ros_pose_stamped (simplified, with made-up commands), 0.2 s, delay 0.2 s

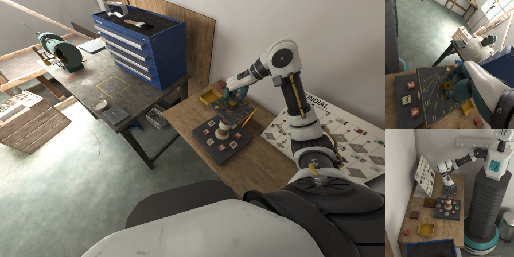R 413 -279 283, -2 -2 -100, 35 94 -2, 10, tips 8 28 125, 22 62 125, 6 45 69, -10 42 62, -21 40 56. Base. Camera 62 -23 679, 55 -14 -82, -25 -97 0
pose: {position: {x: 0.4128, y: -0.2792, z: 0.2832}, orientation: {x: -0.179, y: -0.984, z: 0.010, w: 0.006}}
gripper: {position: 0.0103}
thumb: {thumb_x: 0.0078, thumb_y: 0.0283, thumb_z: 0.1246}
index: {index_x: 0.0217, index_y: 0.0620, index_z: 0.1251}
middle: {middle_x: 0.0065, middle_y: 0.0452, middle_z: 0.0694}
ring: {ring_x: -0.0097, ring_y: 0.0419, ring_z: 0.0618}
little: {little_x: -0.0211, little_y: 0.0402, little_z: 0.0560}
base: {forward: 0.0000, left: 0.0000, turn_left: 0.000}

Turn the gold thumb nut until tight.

pose: {position: {x: 0.4126, y: -0.2792, z: 0.2832}, orientation: {x: -0.180, y: -0.984, z: 0.011, w: 0.006}}
gripper: {position: 0.0104}
thumb: {thumb_x: 0.0151, thumb_y: 0.0269, thumb_z: 0.1235}
index: {index_x: 0.0152, index_y: 0.0663, index_z: 0.1250}
middle: {middle_x: 0.0065, middle_y: 0.0451, middle_z: 0.0685}
ring: {ring_x: -0.0098, ring_y: 0.0418, ring_z: 0.0615}
little: {little_x: -0.0208, little_y: 0.0402, little_z: 0.0560}
